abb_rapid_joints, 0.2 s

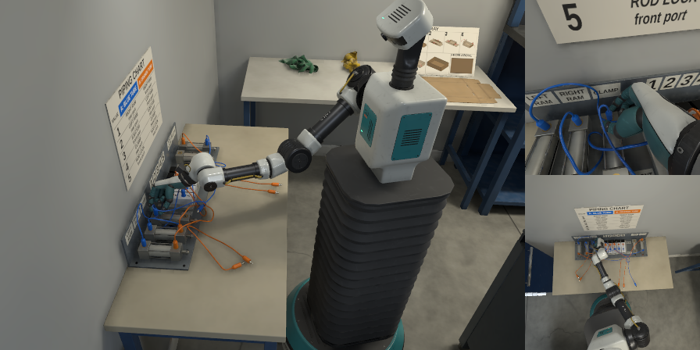R joints 45 -12 47 -18 -38 65, 741 -94 929, 43 48 -76, 77 -63 3, 11, tips 15 29 124, 15 65 125, 7 44 74, -10 40 66, -21 38 59. Torso joints 399. Base. Camera 607 956 1864, -17 -77 -61, -98 20 2
MoveAbsJ [44.7,-11.6,46.6,-18.4,-37.9,65.3], vmax, fine, tool0;
g_MoveTo 10.6;
Set_thumb [15.1,28.7,124.4];
Set_index [15.4,64.9,124.9];
Set_middle [6.5,43.6,74.1];
Set_ring [-9.6,39.8,65.8];
Set_little [-21.2,38.5,59.5];
Set_torso [399.2];
Set_base [0.0,0.0,0.0];

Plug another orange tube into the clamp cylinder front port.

MoveAbsJ [42.4,-11.3,55.8,-15.5,-44.4,61.5], vmax, fine, tool0;
g_MoveTo 13.4;
Set_thumb [15.1,26.6,124.4];
Set_index [15.4,66.9,124.9];
Set_middle [6.5,43.5,74.1];
Set_ring [-9.7,40.1,65.4];
Set_little [-20.7,38.6,58.9];
Set_base [0.0,0.2,0.0];
